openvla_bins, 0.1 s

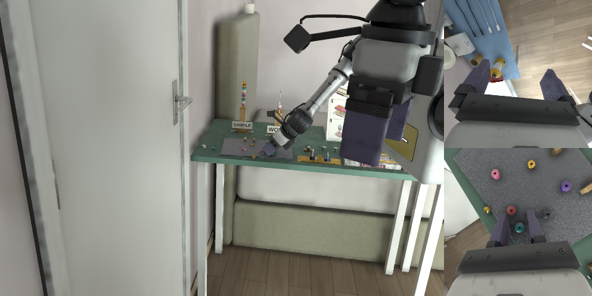R 187 3 1570, -55 58 61, 55 -29 78, 34. L 167 -11 442, -8 93 36, 57 -25 78, 94. Camera 598, 2 -93 -36

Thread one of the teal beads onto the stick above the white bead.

128 128 128 128 128 128 5 128 128 128 128 128 128 255
